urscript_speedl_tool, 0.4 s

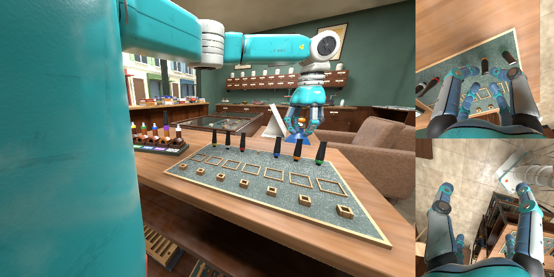R 382 -63 -209, -1 100 0, -53 0 85, 126, tips 0 -73 123, 72 0 123, 0 72 123, -72 0 123. L 283 97 409, 1 100 -1, 100 -1 -9, 29, tips 0 21 123, 21 0 123, 0 -21 123, -21 0 123. Base. Head 58 16. Camera 1065, 0 28 96, 100 0 0

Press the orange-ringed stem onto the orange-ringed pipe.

speedl(in_tool([0.000, 0.000, 0.000, 0.00, 0.00, 0.00]), a=5) # right
rq_move(0) # right
set_thumb([0.000, 0.000, 0.000]) # right
set_index([0.000, 0.000, 0.000]) # right
set_middle([0.000, 0.000, 0.000]) # right
set_ring([0.000, 0.000, 0.000]) # right
speedl(in_tool([0.000, 0.001, 0.047, 0.00, 0.00, 0.00]), a=5) # left
rq_move(197) # left
set_thumb([0.000, 0.000, 0.000]) # left
set_index([0.000, 0.000, 0.000]) # left
set_middle([0.000, 0.000, 0.000]) # left
set_ring([0.000, 0.000, 0.000]) # left
set_base([0.000, 0.000, 0.000])
set_head([0.00, 0.00])
